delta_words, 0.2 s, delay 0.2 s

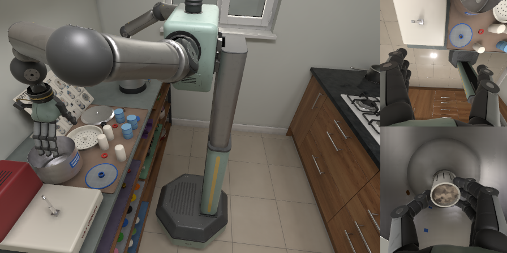R -410 775 1459, -3 100 -1, -99 -3 15, 47, tips 0 -30 144, 23 26 145, 0 35 147, -23 25 145. L -407 502 515, 0 100 0, 12 0 99, 126, tips 0 76 145, 23 -74 147, 0 -74 147, -23 -74 147. Base. Camera 1723, 2 66 75, 100 -3 0

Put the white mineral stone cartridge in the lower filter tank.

R away 1 tipaway 0 open 2t500499500i500501500m500501500r500501500 L right 0 tipaway 0 B500500500
